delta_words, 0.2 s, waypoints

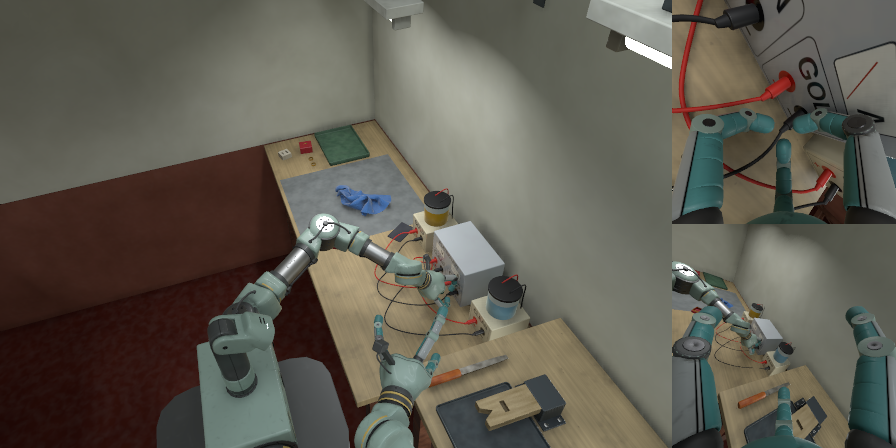R 102 801 557, 36 7 93, 93 1 -36, 142, tips 0 -82 147, 71 41 147, -71 41 147. L 272 1239 1003, 60 77 24, 71 -64 29, 24, tips 0 19 132, 18 -10 132, -18 -11 132. Base. Camera 1285, -5 67 74, 100 8 0

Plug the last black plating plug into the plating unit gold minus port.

R right 0 tipaway 0 L left 1 up 4 open 1t500500500i501500500m500500500 B500500500
